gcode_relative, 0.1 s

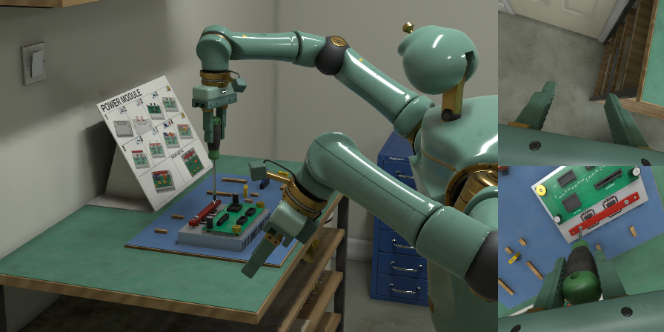R 628 -290 221, 2 0 -100, 55 84 1, 33. L 516 348 182, 54 -11 -83, -21 -98 -1, 60. Camera 491 1568 702, 3 -96 -29, -100 -3 1

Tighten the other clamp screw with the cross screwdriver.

T1 G91 G1 X0.1 Y0.9 Z-0.5 A0.2 B0.1 C-10.9 S19.7
